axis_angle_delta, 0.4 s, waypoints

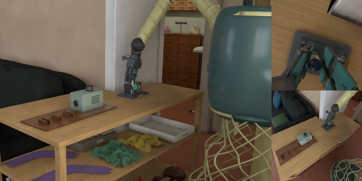R 657 -415 844, 22 -11 -97, -44 -90 1, 24. Base. Camera 282 1478 1230, 17 -96 -23, -98 -18 3

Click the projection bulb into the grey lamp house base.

position: 0.0 -0.1 -1.9; rotation: 0.29 -0.87 0.39 0.1; gripper: 1.5
base: 0.0 0.0 0.0
